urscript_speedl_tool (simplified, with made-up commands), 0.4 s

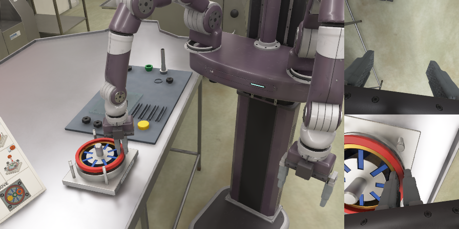R -194 741 885, 0 100 0, 100 0 9, 12. L 299 637 588, 0 100 0, 79 0 -61, 94. Base. Camera 1630, -2 56 83, 100 3 0

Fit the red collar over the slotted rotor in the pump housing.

right: speedl(in_tool([0.000, -0.001, 0.003, 0.00, 0.00, 0.00]), a=5)
right: rq_move(255)
left: speedl(in_tool([0.000, 0.000, 0.000, 0.00, 0.00, 0.00]), a=5)
left: rq_move(0)
set_base([0.000, 0.000, 0.000])
